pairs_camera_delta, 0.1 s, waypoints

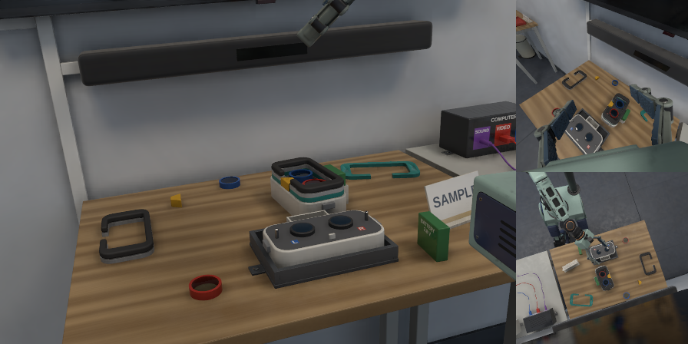R 94 -229 737, -56 47 69, 38 -59 71, 116. Camera 409, -7 -94 -34

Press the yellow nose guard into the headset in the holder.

position x=-23 y=+15 z=+20 rotation rx=+0.1 ry=+0.0 rz=+0.0 grip=-40
